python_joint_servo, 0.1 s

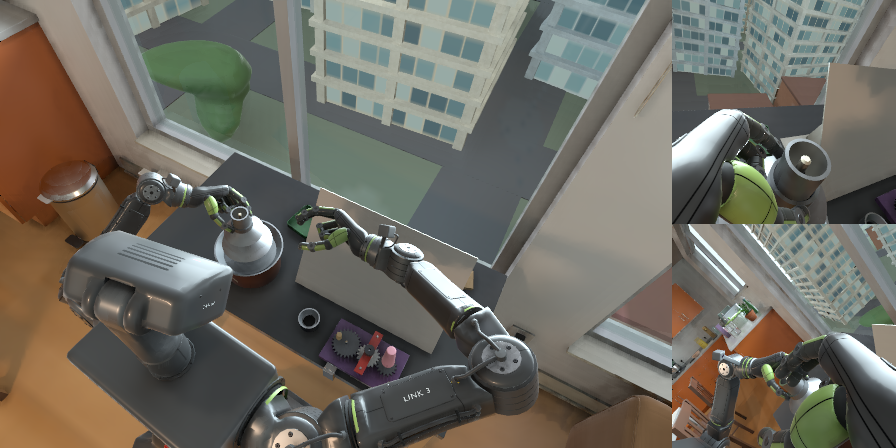R joints 112 43 -123 110 -148 -34 -38, 379 23 350, -63 76 -16, 77 64 4, 50, tips 15 14 124, 24 80 125, 6 79 125, -10 40 66, -21 39 60. L joints -3 44 21 123 89 -72 33, 393 243 213, -5 -80 -60, -100 5 1, 32, tips 14 -13 124, 15 -76 125, 6 -45 63, -10 -43 56, -22 -42 51. Torso joints 391. Base. Camera -33 -321 1111, 50 32 -81, 55 -84 1
right.servo_j([1.952, 0.753, -2.146, 1.924, -2.588, -0.595, -0.656])
right.gripper.move(0.050)
right.move_thumb(0.015, 0.014, 0.124)
right.move_index(0.024, 0.080, 0.125)
right.move_middle(0.006, 0.079, 0.125)
right.move_ring(-0.010, 0.040, 0.066)
right.move_little(-0.021, 0.039, 0.060)
left.servo_j([-0.045, 0.776, 0.358, 2.140, 1.545, -1.263, 0.585])
left.gripper.move(0.032)
left.move_thumb(0.014, -0.013, 0.124)
left.move_index(0.015, -0.076, 0.125)
left.move_middle(0.006, -0.045, 0.063)
left.move_ring(-0.010, -0.043, 0.056)
left.move_little(-0.022, -0.042, 0.051)
torso.move(0.391)
base.move(0.000, 0.000, 0.000)

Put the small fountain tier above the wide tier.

right.servo_j([1.951, 0.752, -2.147, 1.922, -2.588, -0.596, -0.656])
right.gripper.move(0.051)
right.move_thumb(0.015, 0.014, 0.125)
left.servo_j([-0.050, 0.773, 0.356, 2.139, 1.542, -1.260, 0.579])
left.gripper.move(0.018)
left.move_thumb(0.015, -0.016, 0.124)
left.move_index(0.015, -0.073, 0.125)
left.move_little(-0.021, -0.042, 0.051)
